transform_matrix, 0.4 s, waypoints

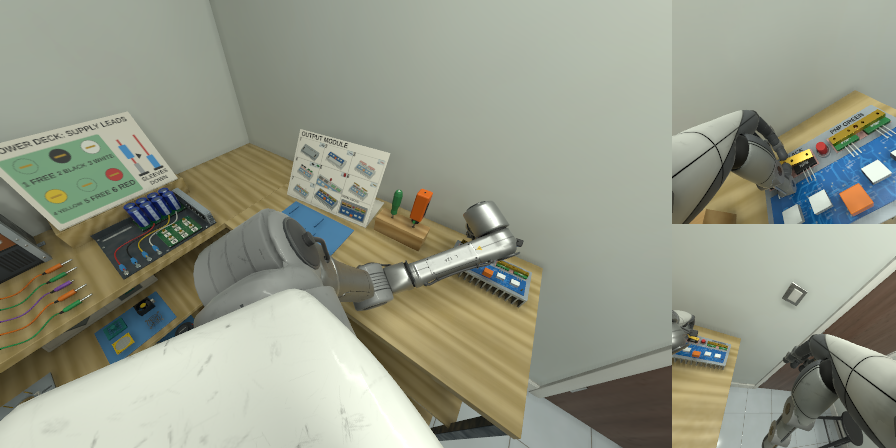R 560 -47 405, 0 0 -100, 100 0 0, 104, tips 9 -10 133, 25 112 135, 7 113 135, -11 113 131. L 724 287 70, 5 -7 -100, -89 -45 -1, 0, tips 18 -41 122, 20 -63 123, 7 -49 67, -11 -47 60. Base. Head 63 45. Camera 94 73 659, 32 63 -70, 89 -46 0
right matrix: 0.000 1.000 -0.002 0.560 1.000 0.000 -0.002 -0.047 -0.002 -0.002 -1.000 0.405; gripper: 0.104; thumb: 0.009 -0.010 0.133; index: 0.025 0.112 0.135; middle: 0.007 0.113 0.135; ring: -0.011 0.113 0.131
left matrix: 0.446 -0.894 0.047 0.724 -0.891 -0.448 -0.071 0.287 0.084 -0.011 -0.996 0.070; gripper: 0.000; thumb: 0.018 -0.041 0.122; index: 0.020 -0.063 0.123; middle: 0.007 -0.049 0.067; ring: -0.011 -0.047 0.060
base: 0.000 0.000 0.000
head: 1.097 0.779

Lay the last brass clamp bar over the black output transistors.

right matrix: 0.000 1.000 -0.001 0.560 1.000 0.000 -0.001 -0.047 -0.001 -0.001 -1.000 0.405
left matrix: 0.528 -0.849 -0.013 0.723 -0.835 -0.517 -0.190 0.286 0.154 0.111 -0.982 0.071; thumb: 0.017 -0.050 0.118; index: 0.021 -0.056 0.119; middle: 0.007 -0.048 0.068
